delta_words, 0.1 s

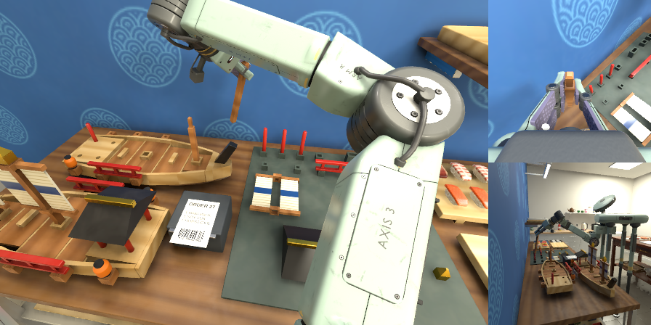R 1 204 596, 45 62 65, 62 30 -72, 13. Base. Head 29 40. Camera 497, 0 65 76, 100 0 0

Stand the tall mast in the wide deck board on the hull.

R left 59 near 6 tipnear 2 ccw 10 tipright 3 close 12 B500500500 E500500
